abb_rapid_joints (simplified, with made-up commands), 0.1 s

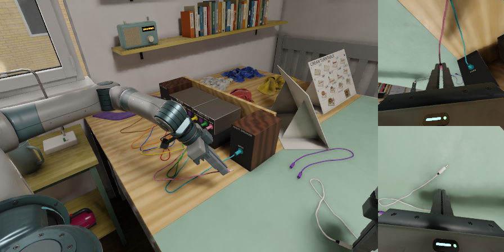R joints 73 77 -76 89 90 -87 -82, 537 -596 45, 0 8 -100, -100 -6 -1, 2. L joints 84 5 -87 107 58 -71 52, 552 -213 116, 34 -46 -82, 80 60 0, 10. Torso joints 667. Base. Camera 98 -420 595, 69 50 -53, 56 -83 -7
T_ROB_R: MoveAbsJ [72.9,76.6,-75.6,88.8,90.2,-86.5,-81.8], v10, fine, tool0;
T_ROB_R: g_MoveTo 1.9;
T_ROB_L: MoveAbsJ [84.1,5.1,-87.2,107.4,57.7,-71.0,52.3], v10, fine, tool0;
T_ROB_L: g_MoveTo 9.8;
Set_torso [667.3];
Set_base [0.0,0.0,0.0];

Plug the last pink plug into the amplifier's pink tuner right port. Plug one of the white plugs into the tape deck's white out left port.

T_ROB_R: MoveAbsJ [72.4,76.9,-76.1,100.7,90.1,-86.0,-71.7], v500, fine, tool0;
T_ROB_R: g_MoveTo 0.0;
T_ROB_L: MoveAbsJ [85.5,11.5,-85.8,113.0,58.0,-74.4,57.0], v300, fine, tool0;
T_ROB_L: g_MoveTo 0.0;
Set_base [-0.1,-0.1,0.0];
